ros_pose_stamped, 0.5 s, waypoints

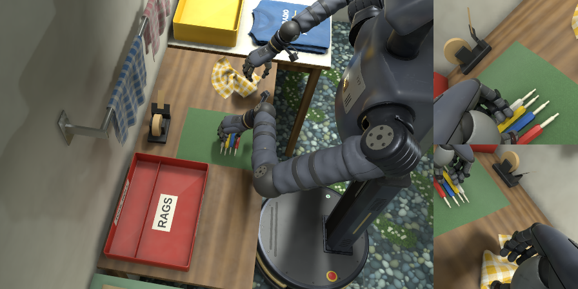R 345 -356 882, 0 0 -100, 93 36 0, 37, tips 14 21 125, 21 72 126, 4 73 126, -12 74 122, -28 76 109. L 420 -122 810, 0 0 -100, -98 20 0, 20, tips 15 -29 125, 21 -64 125, 4 -64 125, -13 -65 122, -28 -66 109. Base. Camera 427 765 2099, 3 -54 -84, -99 -10 3
right_pose: {position: {x: 0.3446, y: -0.3556, z: 0.8816}, orientation: {x: -0.567, y: -0.823, z: -0.001, w: 0.003}}
right_gripper: {position: 0.0368}
right_thumb: {thumb_x: 0.0145, thumb_y: 0.0209, thumb_z: 0.1245}
right_index: {index_x: 0.0209, index_y: 0.0725, index_z: 0.1257}
right_middle: {middle_x: 0.0036, middle_y: 0.0728, middle_z: 0.1257}
right_ring: {ring_x: -0.0125, ring_y: 0.0737, ring_z: 0.1216}
right_little: {little_x: -0.0278, little_y: 0.0757, little_z: 0.1092}
left_pose: {position: {x: 0.4196, y: -0.1225, z: 0.8101}, orientation: {x: 0.632, y: -0.775, z: 0.001, w: 0.003}}
left_gripper: {position: 0.0197}
left_thumb: {thumb_x: 0.0146, thumb_y: -0.0292, thumb_z: 0.1247}
left_index: {index_x: 0.0208, index_y: -0.0639, index_z: 0.1254}
left_middle: {middle_x: 0.0039, middle_y: -0.0639, middle_z: 0.1252}
left_ring: {ring_x: -0.0129, ring_y: -0.0645, ring_z: 0.1219}
left_little: {little_x: -0.0278, little_y: -0.0664, little_z: 0.1094}
base: {forward: 0.0000, left: 0.0000, turn_left: 0.000}

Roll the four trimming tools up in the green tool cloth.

right_pose: {position: {x: 0.3439, y: -0.3537, z: 0.8814}, orientation: {x: -0.567, y: -0.823, z: -0.001, w: 0.003}}
right_thumb: {thumb_x: 0.0146, thumb_y: 0.0207, thumb_z: 0.1245}
right_index: {index_x: 0.0209, index_y: 0.0726, index_z: 0.1256}
right_middle: {middle_x: 0.0036, middle_y: 0.0729, middle_z: 0.1257}
right_ring: {ring_x: -0.0125, ring_y: 0.0727, ring_z: 0.1216}
right_little: {little_x: -0.0270, little_y: 0.0755, little_z: 0.1092}
left_pose: {position: {x: 0.4194, y: -0.1217, z: 0.8174}, orientation: {x: 0.633, y: -0.775, z: -0.003, w: 0.000}}
left_gripper: {position: 0.0210}
left_thumb: {thumb_x: 0.0146, thumb_y: -0.0293, thumb_z: 0.1247}
left_index: {index_x: 0.0208, index_y: -0.0654, index_z: 0.1254}
left_middle: {middle_x: 0.0043, middle_y: -0.0655, middle_z: 0.1252}
left_ring: {ring_x: -0.0129, ring_y: -0.0656, ring_z: 0.1219}
left_little: {little_x: -0.0278, little_y: -0.0679, little_z: 0.1094}
